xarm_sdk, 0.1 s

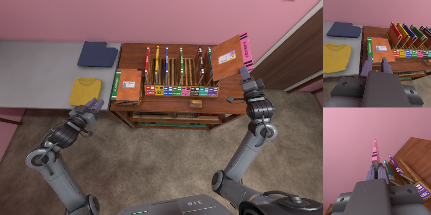R 523 -445 333, 99 -14 -6, -14 -69 -71, 12. L 495 273 255, 83 -34 -44, -37 -93 0, 28. Base. Camera 215 -8 789, 36 -5 -93, -14 -99 0
right.set_servo_cartesian([523.4, -445.4, 332.9, -94.9, -44.5, -94.4])
right.set_gripper_position(105)
left.set_servo_cartesian([495.0, 272.9, 255.1, 179.4, -64.1, -21.3])
left.set_gripper_position(251)
base.move(0.0, 0.0, 0.0)

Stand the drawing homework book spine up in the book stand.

right.set_servo_cartesian([553.9, -400.7, 345.4, -99.0, -51.2, -88.8])
right.set_gripper_position(0)
left.set_servo_cartesian([495.2, 272.9, 255.2, 179.4, -64.1, -21.3])
base.move(0.0, 0.2, 0.0)
